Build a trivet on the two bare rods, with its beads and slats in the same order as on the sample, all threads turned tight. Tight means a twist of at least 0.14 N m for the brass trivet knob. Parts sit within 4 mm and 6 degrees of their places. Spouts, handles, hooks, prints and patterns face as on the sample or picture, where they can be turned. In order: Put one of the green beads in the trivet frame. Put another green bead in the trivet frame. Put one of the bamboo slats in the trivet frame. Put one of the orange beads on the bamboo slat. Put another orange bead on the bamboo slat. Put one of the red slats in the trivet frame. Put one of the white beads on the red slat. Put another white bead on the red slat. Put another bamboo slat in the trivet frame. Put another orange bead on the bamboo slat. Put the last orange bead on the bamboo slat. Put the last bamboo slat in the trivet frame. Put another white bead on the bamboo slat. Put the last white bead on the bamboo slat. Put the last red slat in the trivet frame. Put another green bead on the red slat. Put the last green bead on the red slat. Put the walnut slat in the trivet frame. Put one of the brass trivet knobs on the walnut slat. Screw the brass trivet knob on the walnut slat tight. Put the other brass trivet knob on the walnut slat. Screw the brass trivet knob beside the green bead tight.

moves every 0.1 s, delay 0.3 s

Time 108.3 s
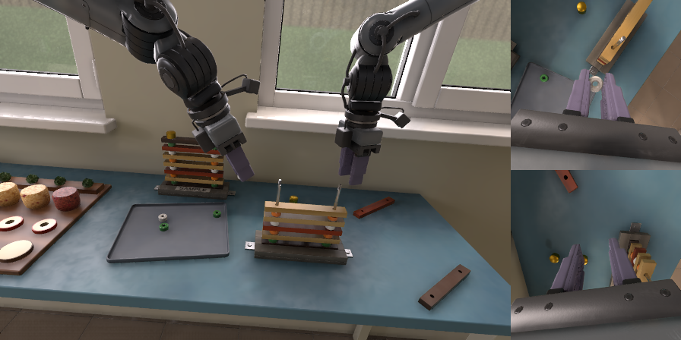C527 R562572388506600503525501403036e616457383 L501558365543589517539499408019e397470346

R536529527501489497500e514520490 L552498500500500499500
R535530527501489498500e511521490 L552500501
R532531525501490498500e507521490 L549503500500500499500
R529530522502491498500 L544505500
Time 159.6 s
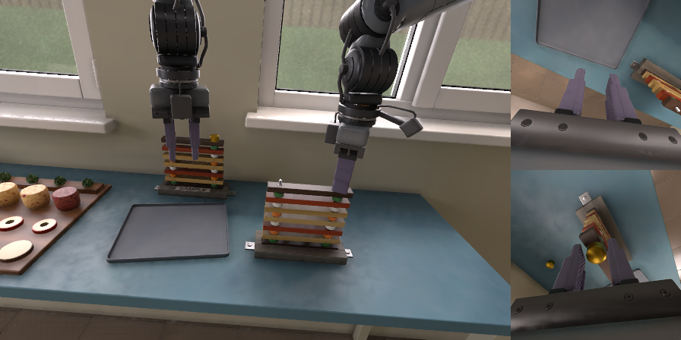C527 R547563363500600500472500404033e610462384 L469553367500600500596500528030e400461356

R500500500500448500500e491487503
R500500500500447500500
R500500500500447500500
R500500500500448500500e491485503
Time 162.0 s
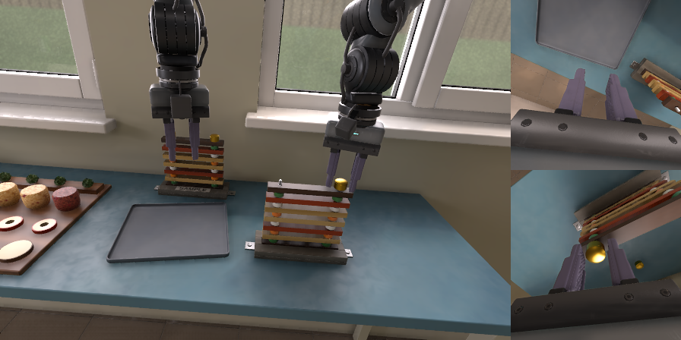C527 R547563364500600500406500534033e598444387 L469553366500600500596500528030e400461356

hold
hold
hold
hold
R500500500500504500500
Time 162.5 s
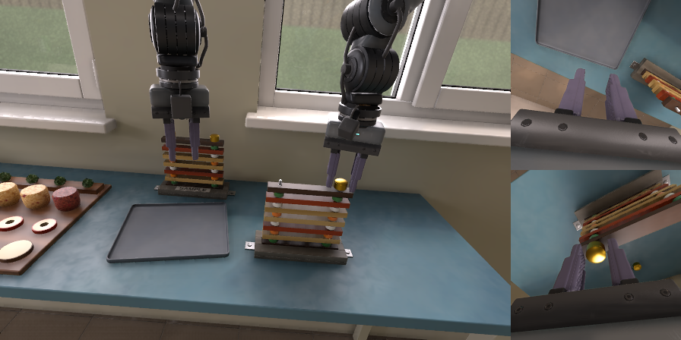C527 R547563363500600500405500530026e598444387 L469553366500600500596500528030e400461356

R500500500500523500500
R500500500500542500500
R500500500500551500500
R500500500500553500500
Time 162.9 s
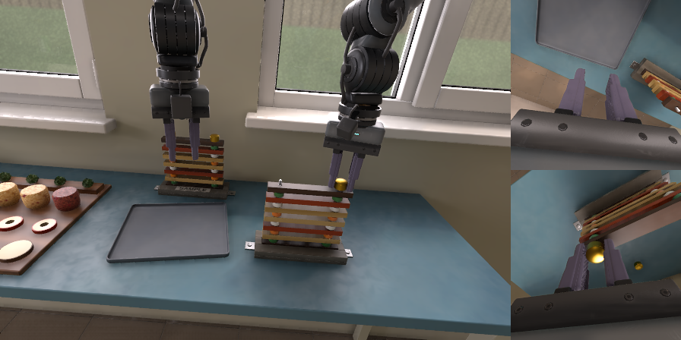C527 R547563363500600500407500536024e598444387 L469553366500600500596500528030e400461356

R500500500500553500500
R500500500500553500500
R499500501500553500500
R499500501500553500500
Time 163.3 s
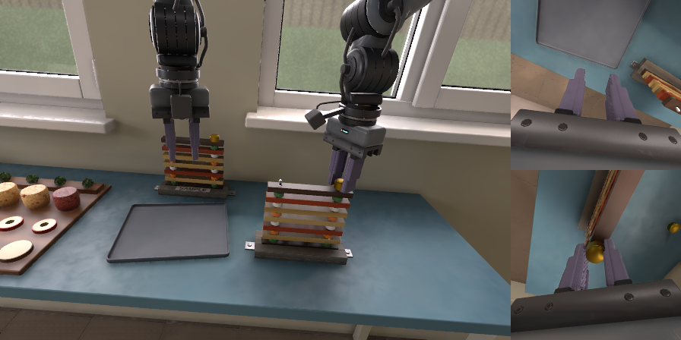C527 R547563363500600500458500591024e602450387 L469553366500600500596500528030e400461356

R499500500500553500500e506511497
R500500500500553500500
R500500500500553500500
R500500500500553501500
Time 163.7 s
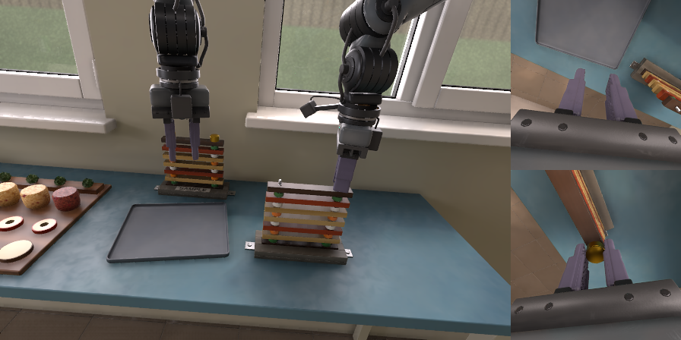C527 R547563364500600500536500593024e607457385 L469553366500600500596500528030e400461356

R500500500500553500500e506510497
R500500500500553500500
R500500500500553500500
R500500500500552500500e501502499
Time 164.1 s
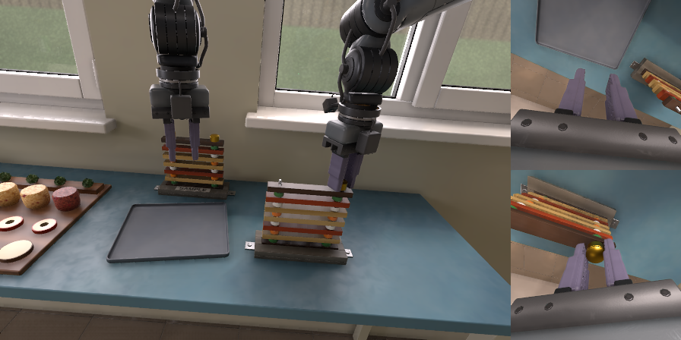C527 R547563363500600500592500538024e610462384 L469553366500600500596500528030e401461356

R500500500500552500500e497496501
R500500500500553500500
R500500500500554500500e501502499
R500500500500553500500e499497501
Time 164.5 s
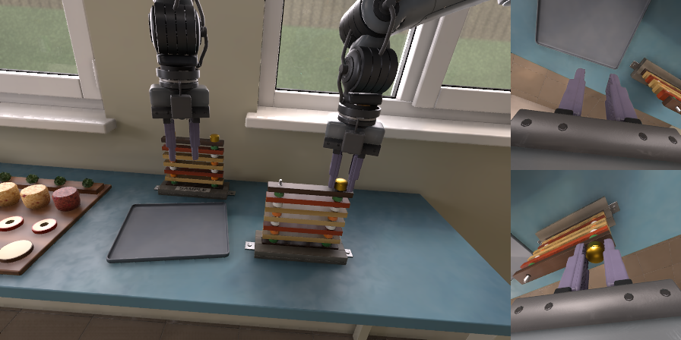C527 R547563363500600500592500461024e611465383 L469553366500600500596500528030e400461356

R500500500500553500500
R500500500500553500500e501501500
R500500500500553500500e499497501
R500500500500553500500
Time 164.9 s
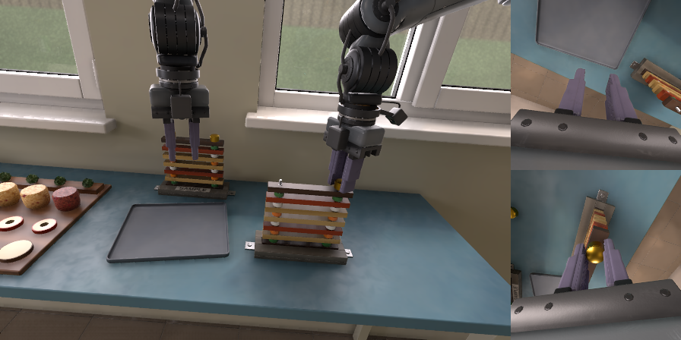C527 R547563363500600500535500407024e611465383 L469553367500600500596500528030e401461356

R500500500500553500500e501500500
R500500500500549500510e498495502
R500500500500531500509
R500500500
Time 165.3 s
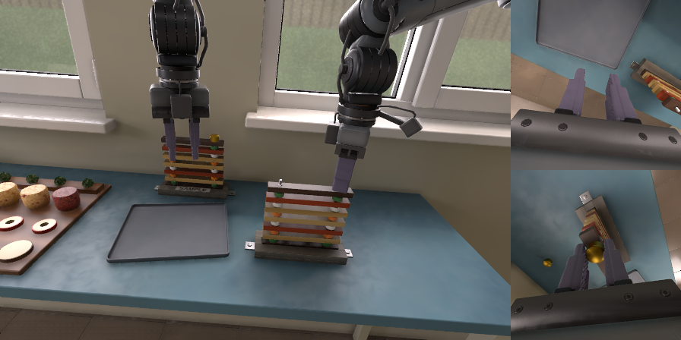C527 R547563363500600500457500410024e612466382 L469553367500600500596500528030e400461356

hold
hold
hold
hold
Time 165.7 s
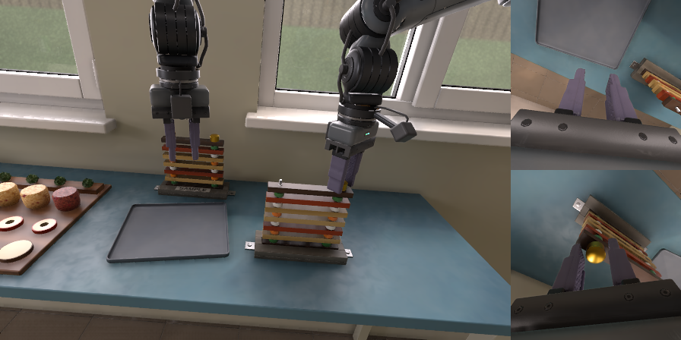C527 R547563363500600500427500432034e611465382 L469553366500600500596500528030e401461356

hold
R500500500500478500500
R500500500500456500500e494489504
R500500500500448500500
R500500500500447500500
R500500500500447500500e493486504
R500500500500447500500
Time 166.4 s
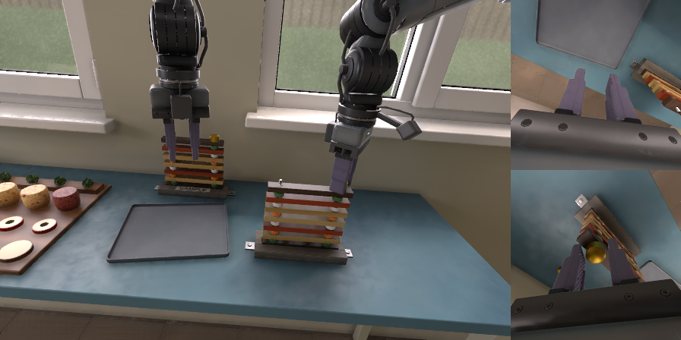C527 R547563363500600500453500412033e610463383 L469553366500600500596500528030e400461356

R500500501500447500500
R501500500500447500500
R500499500500447500500e490486503
R500500499500447500500
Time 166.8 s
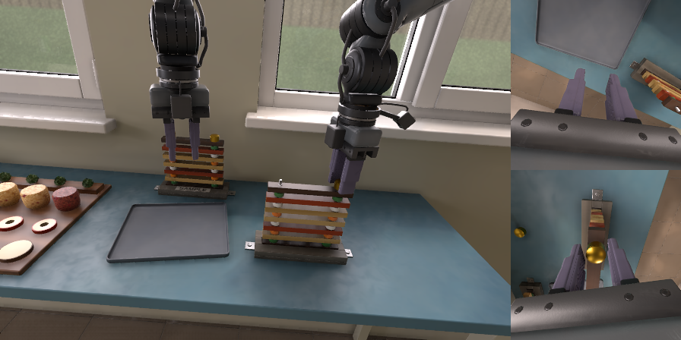C527 R546563363500600500531500405033e607458385 L469553367500600500596500528030e401461356

R500500500500447500500e490485503
R500500500500447500500
R500500500500447500500
R500499500500448500500e495492501
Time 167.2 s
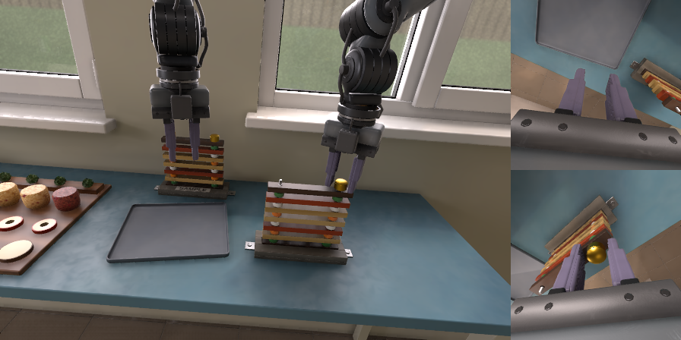C527 R547563363500600500590500457033e604452386 L469553367500600500596500528030e400461356

R500499500500448500500e499496501
R500500500500447500500
R500501500500447500500e501500501
R500500500500447500500
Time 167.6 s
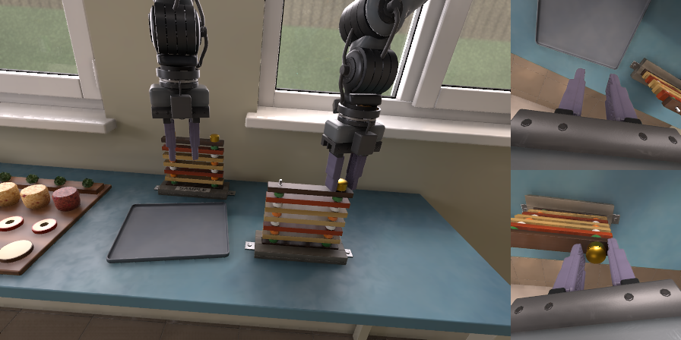C527 R547563363500600500594500534033e600447387 L469553367500600500596500528030e400461356

R500500500500447500500e503501501
R500500501500447500500e502501500
R500500500500447500500e505504500
R500500500500447500500
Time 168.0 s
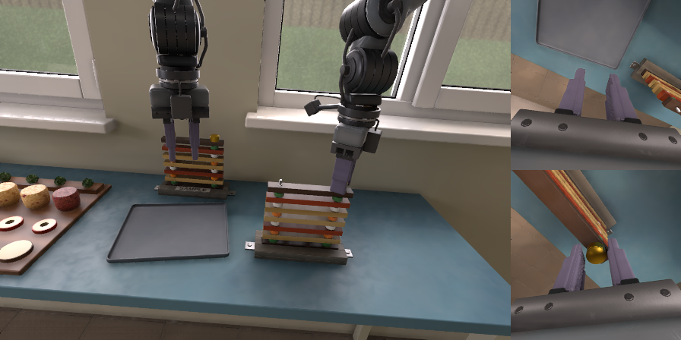C527 R547563363500600500550500587033e599446387 L469553367500600500596500528030e400461356

R500500500500448500500e500501499
R500500500500448500500e501502499
R500500499500447500500
R500500501500450500500
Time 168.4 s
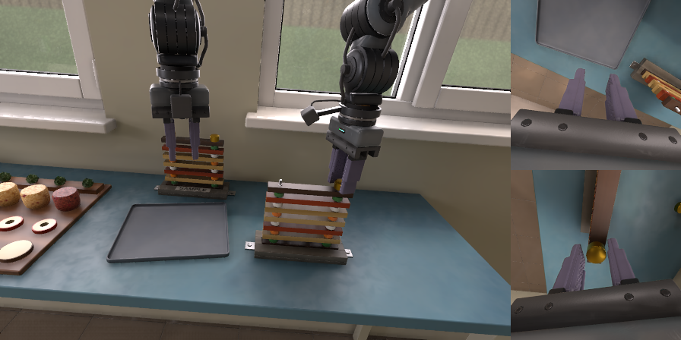C527 R547563363500600500462500592033e599447387 L469553367500600500596500528030e401461356

R500500501500469500500
hold
hold
R500500499500500500467
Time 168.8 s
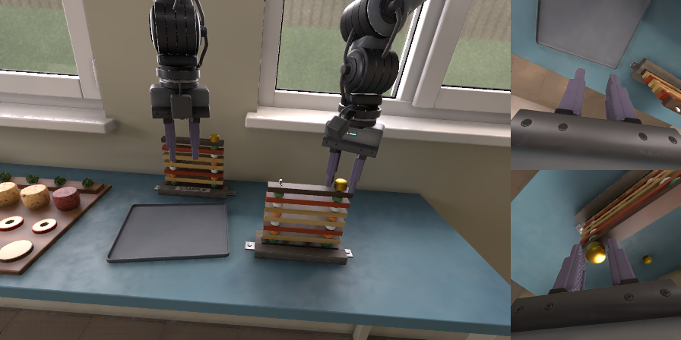C527 R547563363500600500408500539033e598445387 L469553367500600500596500528030e400461356

hold
hold
hold
hold
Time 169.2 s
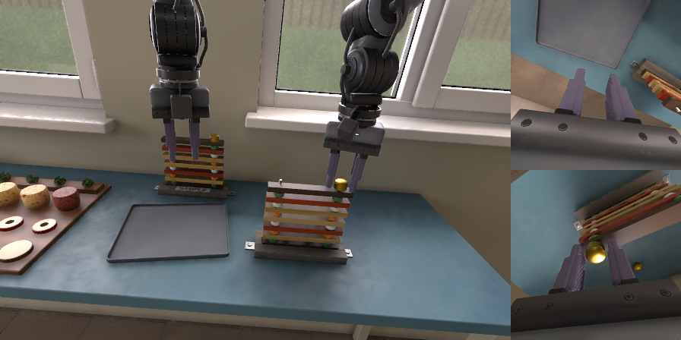C527 R547563363500600500405500530033e597444387 L469553367500600500596500528030e400461356

hold
R500500500500504500500
R500500500500522500500
R500500500500542500500
R500500500500551500500
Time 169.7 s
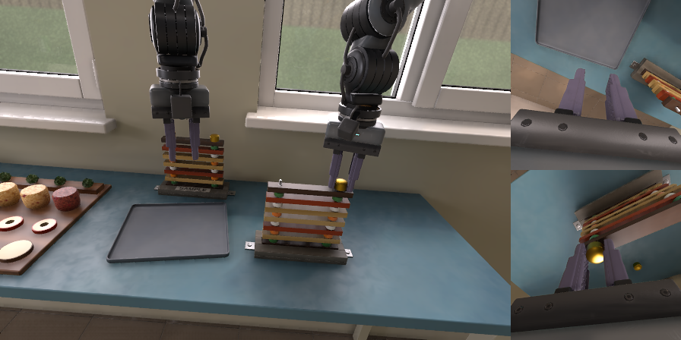C527 R547563363500600500405500530024e597444387 L469553366500600500596500528030e400461356

R500500500500553500500
R500500501500553500500
R500500501500553500500e509512498
R500500500500553500500
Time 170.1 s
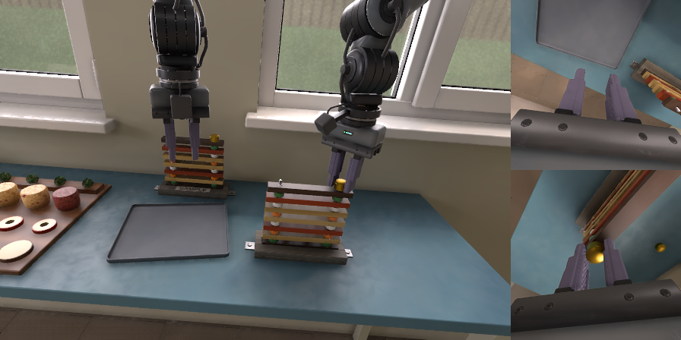C527 R547563363500600500426500567024e601449387 L469553366500600500596500528030e400461356

R500500500500553500500
R500500500500553500500
R500500500500553500500e508512497
R500500500500553500500
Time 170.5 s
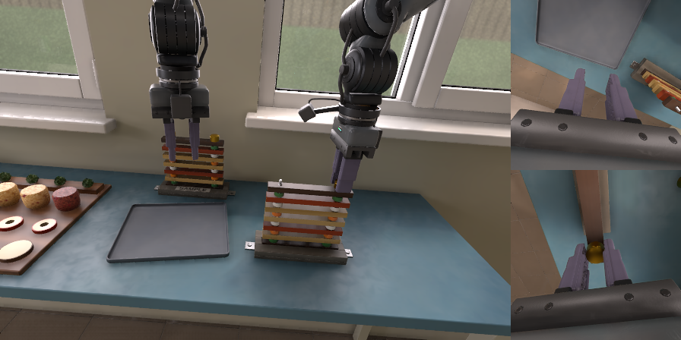C527 R547563363500600500497500600024e605454386 L469553366500600500596500528030e400461356

R500500500500553500500
R500500500500552500500
R500500500501553500500e506510497
R500500500501553500500
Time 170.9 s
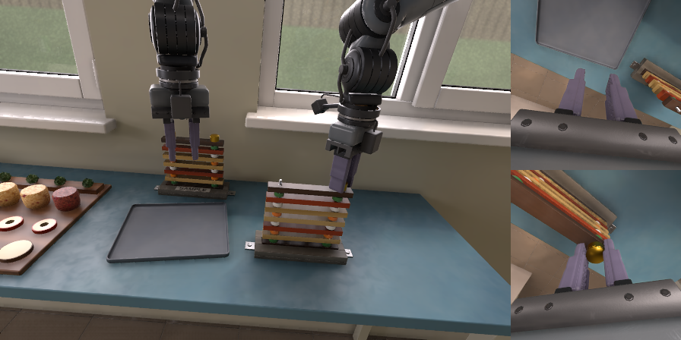C527 R547563363500600500577500564024e609460384 L469553366500600500596500528030e400461356

R500500501500553500500e504505498
R500500501500553501500e500498500
R500500500500553500500
R500500500500553500500e502503499
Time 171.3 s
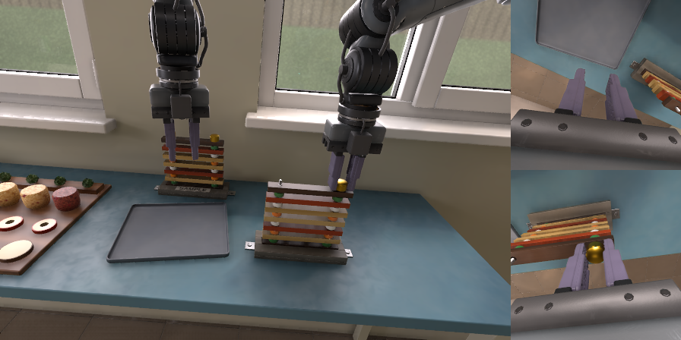C527 R547563363500600500600500499024e611465383 L469553366500600500596500528030e400461356

R500500500500553500500e499497501
R500500500500553500500
R500500500500553500500e502503499
R500500500501553500500e499496502
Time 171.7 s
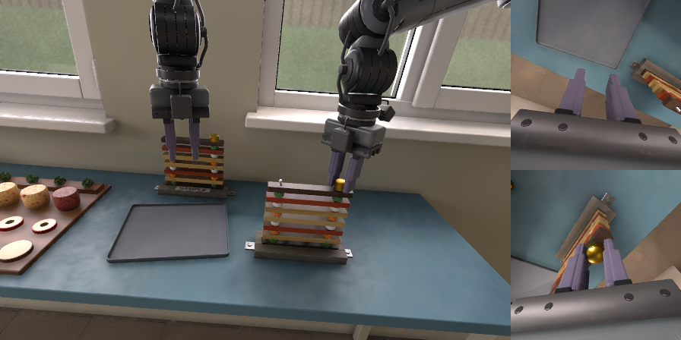C527 R547563363500600500561500421024e612466382 L469553366500600500596500528030e400461356

R500500500500553500500
R500500500500553500500e502503499
R500500500500549500510e498495502
R500500500500530500509
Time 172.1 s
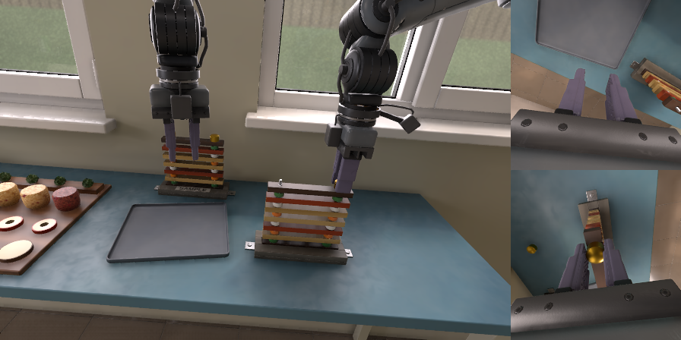C527 R547563363500600500486500401024e611466382 L469553366500600500596500528030e400461356

R500500500500511500500
hold
hold
hold
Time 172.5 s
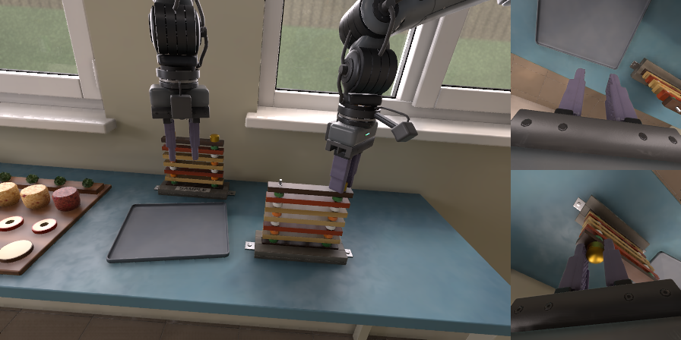C527 R547563363500600500428500430024e611465383 L469553367500600500596500528030e400461356

hold
hold
R500500500500477500500
R500500500500455500500e494488504
R499500500500448500500
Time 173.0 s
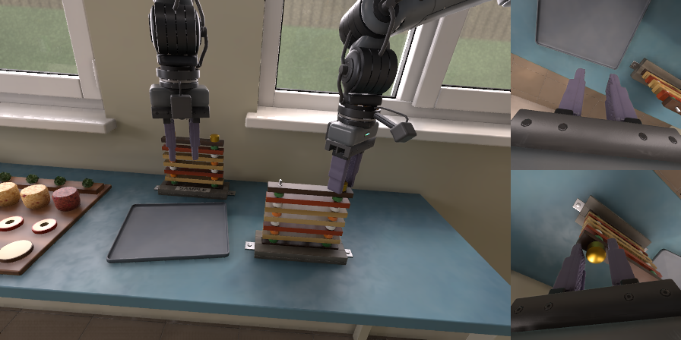C527 R547563363500600500427500432033e611465383 L469553367500600500596500528030e400461356

R500500501500448500500
R501500500500447500500e494486504
R500500500500447500500
R499500500500447500500
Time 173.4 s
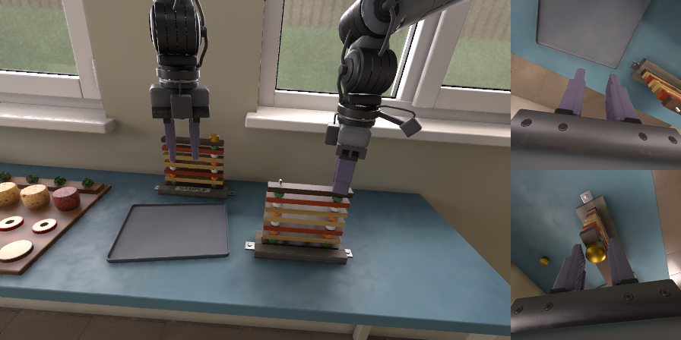C527 R546563363500600500472500404033e609462384 L469553367500600500596500528030e400461356

R500500500500447500500e492487503
R500499500500447500500
R500500500500447500500
R500500500500447500500e489486502
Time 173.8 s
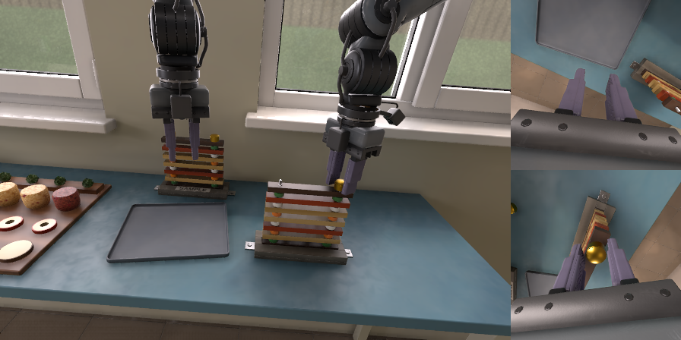C527 R546563363500600500558500418033e606457385 L469553366500600500596500528030e401461356

R500500500500447500500
R500500500500447500500
R500500500500447500500e498495501
R500499500500448500500
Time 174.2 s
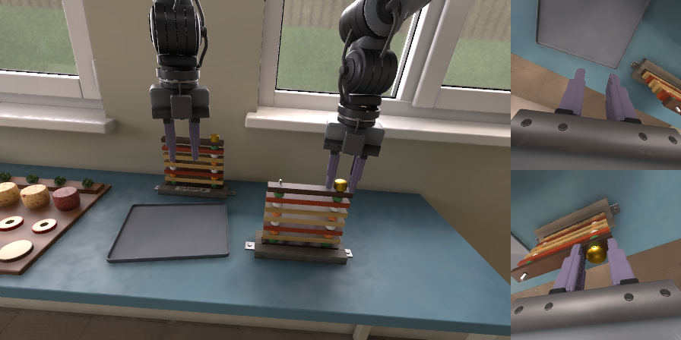C527 R547563363500600500599500485033e602450387 L469553366500600500596500528030e401461356

R500500500500448500500e500498501
R500500500500447500500e502500501
R501500500500447500500e504502500
R500500500500447500500e502503499
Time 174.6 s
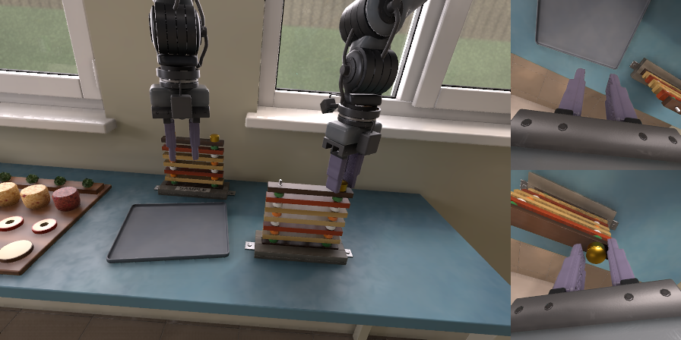C527 R547563363500600500580500560033e599447387 L469553366500600500596500528030e401461356

R500500500500447500500
R500500500500447500500e501500500
R500500500500447500500
R500500500500447500500e501502499
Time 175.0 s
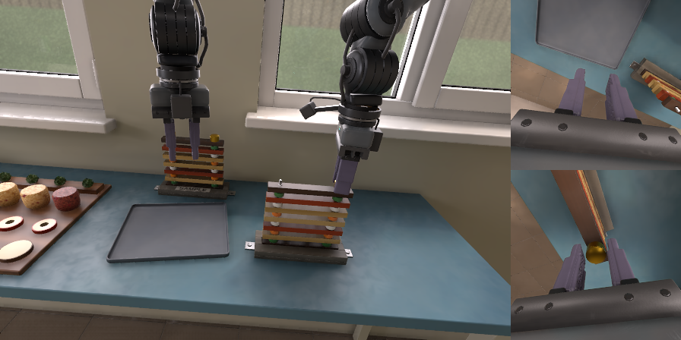C527 R547563363500600500511500599033e600448387 L469553367500600500596500528030e400461356

R500500501500447500500
R500500500500447500500
R500500500500451500500
R500500499500470500500
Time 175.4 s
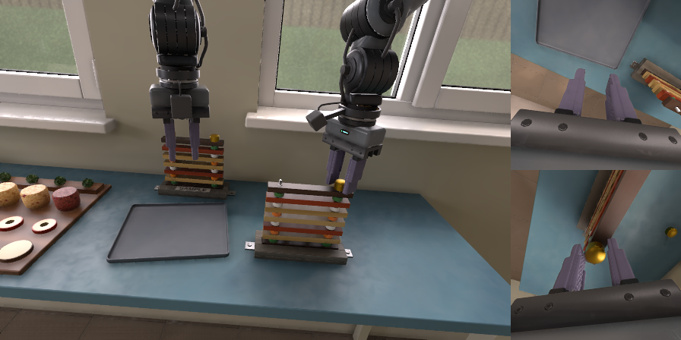C527 R547563363500600500436500577033e600447387 L469553367500600500596500528030e401461356

R500500500500489500500
hold
R500500500500501500467
R500500500500501500500
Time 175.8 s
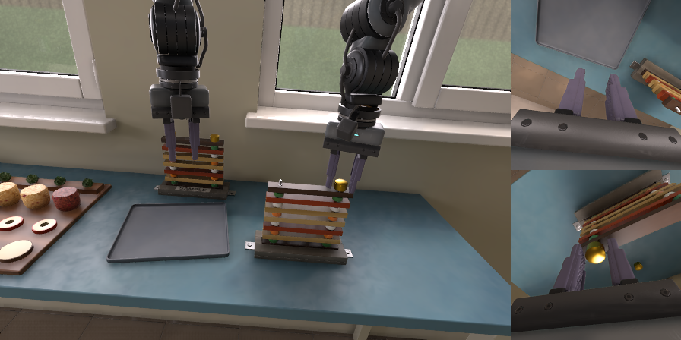C527 R547563363500600500405500530033e596443388 L469553366500600500596500528030e401461356

hold
hold
hold
hold
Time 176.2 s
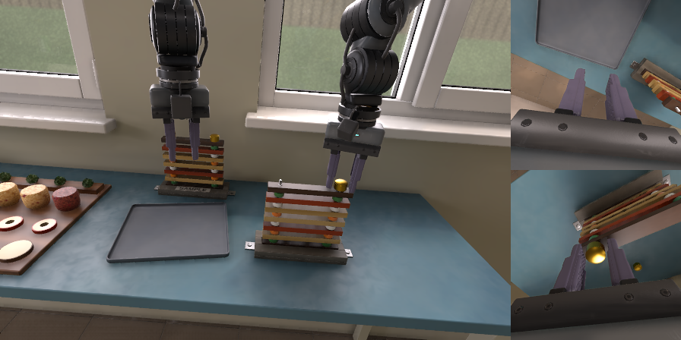C527 R547563363500600500405500530025e596443388 L469553366500600500596500528030e401461356

R500500500500504500500
R500500500500522500500
R500500500500542500500
R500500500500551500500
R500500500500553500500
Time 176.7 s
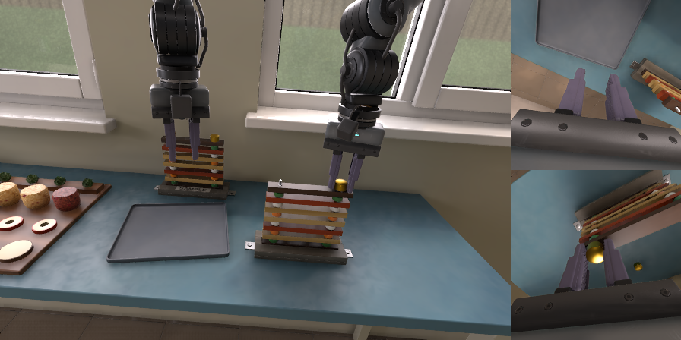C527 R547563363500600500405500531024e596443387 L469553366500600500596500528030e401461356

R500500500500553500500
R500500500500553500500
R500500500500553500500
R500500500500553500500
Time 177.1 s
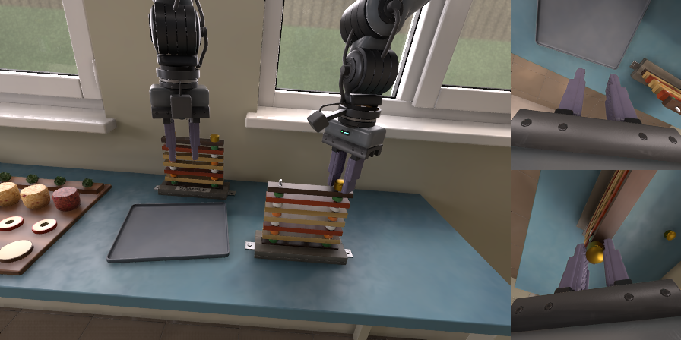C527 R547563363500600500441500581024e601449387 L469553366500600500596500528030e401461356

R500500500500553500500e507510498
R500500500500553500500
R500500501500552500500
R500500501500553500500
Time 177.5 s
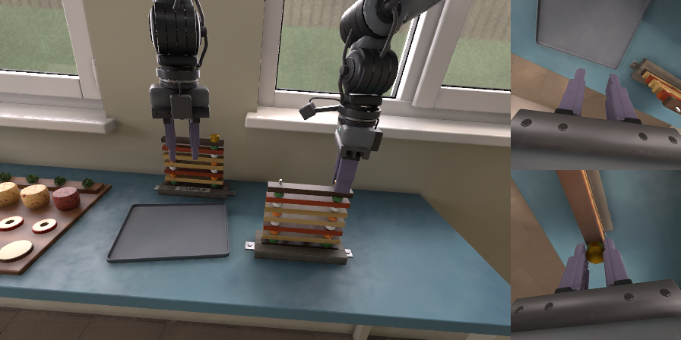C527 R547563363500600500527500596024e606456385 L469553366500600500596500528030e401461356

R500500500500553500500
R500500500500553500500
R500500500500553500500e505511496
R500500500500553500500
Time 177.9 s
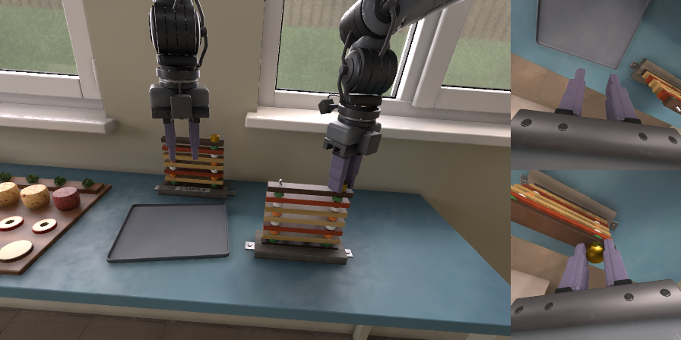C527 R547563363500600500588500547024e609461384 L469553366500600500596500528030e400461356

R500500500501553500500e501499501
R500500500501553500500e500496502
R500500501500553500500
R500500500500553500500e500500500
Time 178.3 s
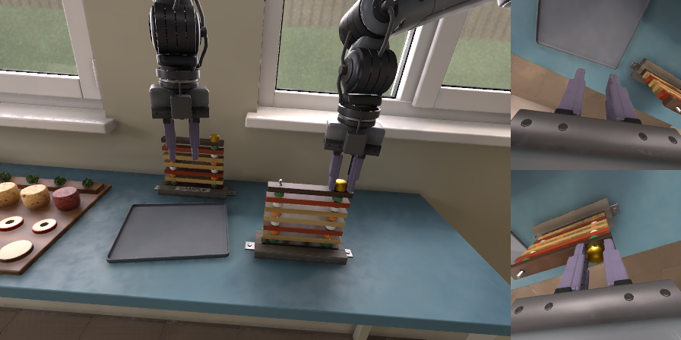C527 R547563363500600499595500470024e612467382 L469553366500600500596500528030e400461356

R500500500500552500500e499497501
R500500501500552500500e501500500
R500500500500553500500e500497501
R500500500501553500500
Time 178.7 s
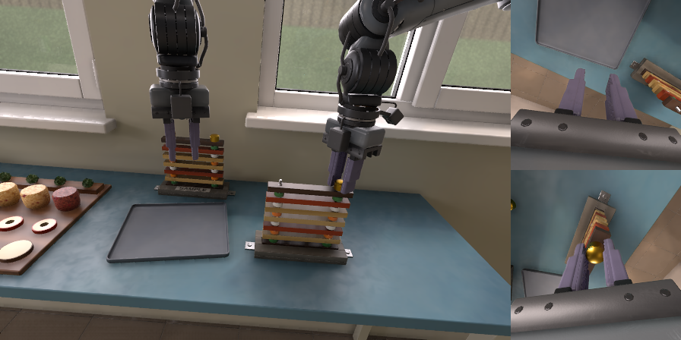C527 R547563363500600500544500410024e611466382 L469553366500600500596500528030e400461356

R500500500501553500500e504506498
R500500500500550501510e500496501
R500500501500531500509
hold
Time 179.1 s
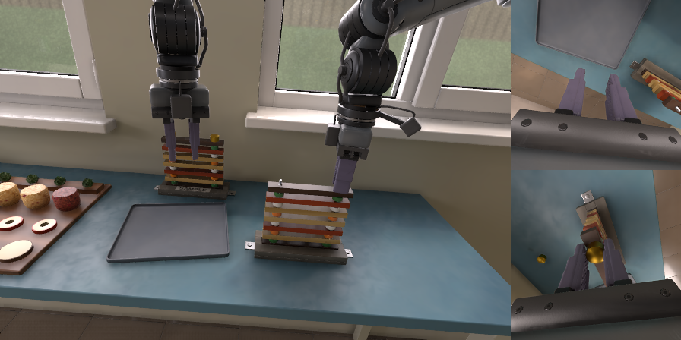C527 R547563363500600500467500406024e611466382 L469553367500600500596500528030e400461356

hold
hold
hold
hold
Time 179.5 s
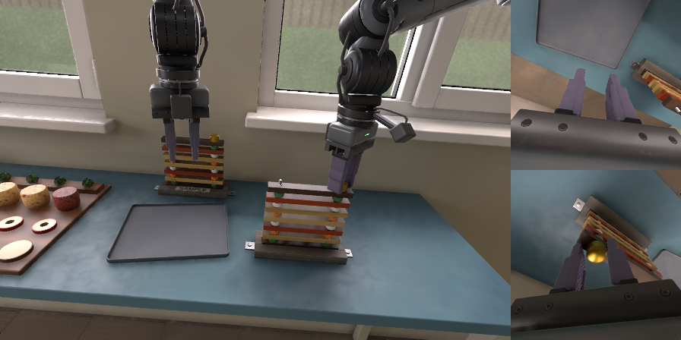C527 R547563364500600500427500431032e611465383 L469553367500600500596500528030e400461356

hold
R500500499500478500500e497492503
R500500499500456500500
R500500501500448500500
R500500501500447500500
R500500500500447500500e493487504
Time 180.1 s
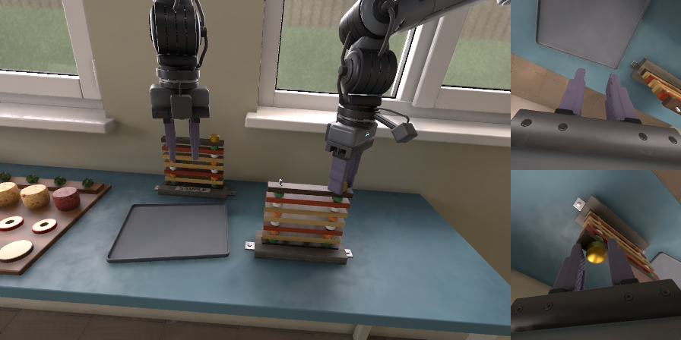C527 R547564363500600500437500422033e610464383 L469553366500600500596500528030e400461356

R500500500500447500500
R500499500500447500500e492485504
R500500500500447500500
R500500500500447500500
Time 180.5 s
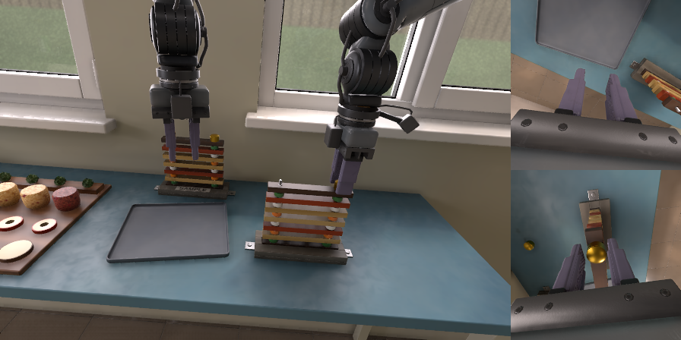C527 R547564364500600500502500400033e608459385 L469553366500600500596500528030e400461356

R500500500500448500500e491485503
R500500500500448500500
R500499500500447500500
R500500499500447500500
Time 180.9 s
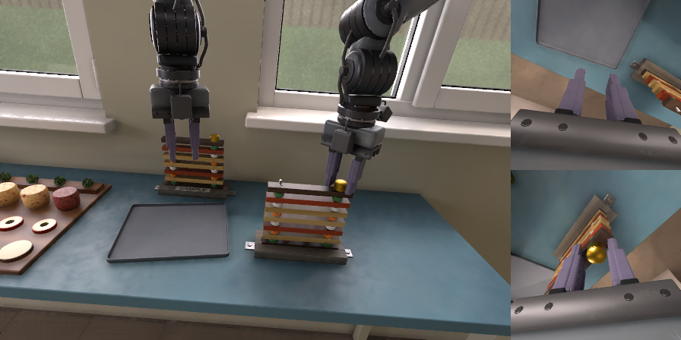C527 R547564363500600500580500440033e604454386 L469553366500600500596500528030e400461356

R500500500500447500500e496496500
R500500501500447500500
R500500500500447500500e502500501
R500500500500447500500
